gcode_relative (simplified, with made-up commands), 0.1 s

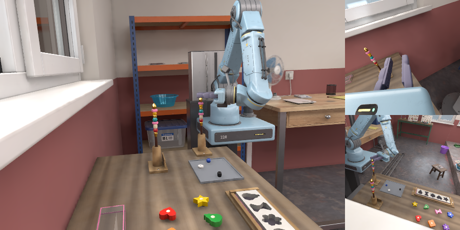R 391 -206 225, -38 -92 2, -92 38 -1, 22. Camera 1278 -432 330, -97 13 -19, 14 99 -4

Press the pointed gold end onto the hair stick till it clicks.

G91 G1 X-0.7 Y0.8 Z3.3
